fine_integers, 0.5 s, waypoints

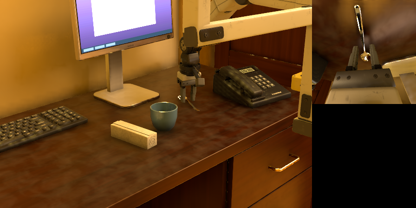R 701 -159 772, 8 -3 -100, 34 94 0, 26. Camera -350 1005 1352, 67 -65 -36, -70 -72 -1
70053,-15853,77239,5314,30101,-228,2576

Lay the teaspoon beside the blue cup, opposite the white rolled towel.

70186,-15895,76339,5305,30084,-232,2576
